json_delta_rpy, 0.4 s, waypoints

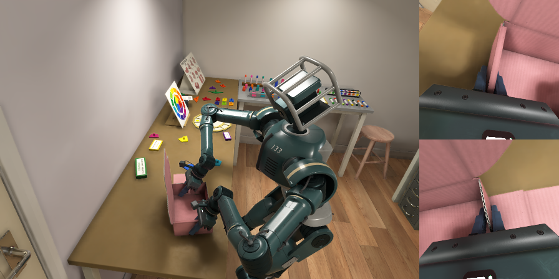R 476 -95 20, 57 3 -82, 4 -100 -1, 13. L 438 133 27, 55 3 -83, 4 -100 -1, 13. Base. Camera 494 873 916, -12 -84 -52, -99 11 5

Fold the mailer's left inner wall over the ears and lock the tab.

{"right": {"position": {"x": 0.9, "y": 0.4, "z": -4.5}, "rotation": {"roll": -0.1, "pitch": -0.2, "yaw": 0.0}}, "left": {"position": {"x": 2.1, "y": 3.1, "z": -23.0}, "rotation": {"roll": 1.0, "pitch": -2.4, "yaw": 1.1}}, "base": {"forward": -0.2, "left": -0.1, "turn_left": 0.0}}
